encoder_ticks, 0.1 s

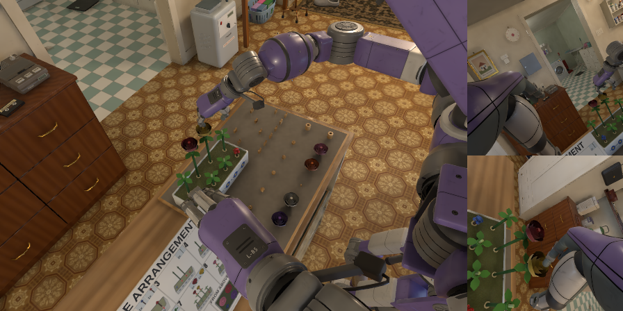R joints 102 24 -81 84 56 -64 11, 619 -22 260, 26 -26 -93, 68 73 -2, 31, tips 15 14 125, 17 77 126, 7 44 74, -10 40 66. L joints 104 116 -51 124 125 -52 -6, 342 350 501, 40 -27 -88, -83 29 -47, 96, tips 15 12 123, 21 -106 124, 4 -106 125, -13 -107 122. Torso joints 486. Base. Camera 223 503 909, 33 -52 -78, -88 -46 -7
3208,2317,1124,3009,2681,1320,2170,31,15,14,125,17,77,126,7,44,74,-10,40,66,3227,3364,1464,3460,3472,1458,1981,96,15,12,123,21,-106,124,4,-106,125,-13,-107,122,486,0,0,2048

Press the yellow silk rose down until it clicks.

3213,2311,1124,3002,2690,1310,2163,31,15,14,125,18,77,126,7,44,73,-10,40,66,3227,3364,1464,3460,3473,1458,1981,96,15,12,123,21,-106,124,4,-106,125,-13,-107,122,486,0,0,2048
